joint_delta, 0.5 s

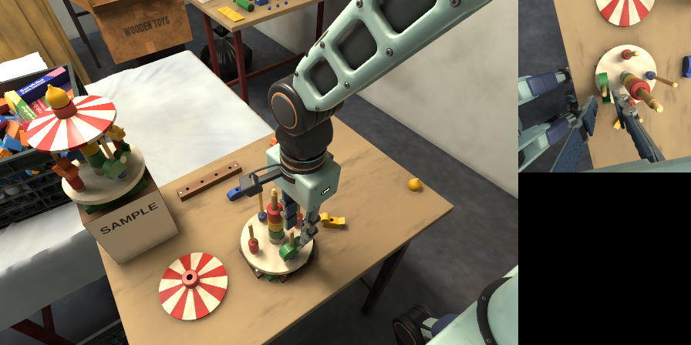R joints -59 16 -40 131 18 37 89, 351 134 149, 1 1 -100, 99 12 1, 30. Torso joints 356. Base. Camera 105 330 656, 59 -31 -75, -53 -85 -7

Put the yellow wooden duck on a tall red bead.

R630461558509438511077508
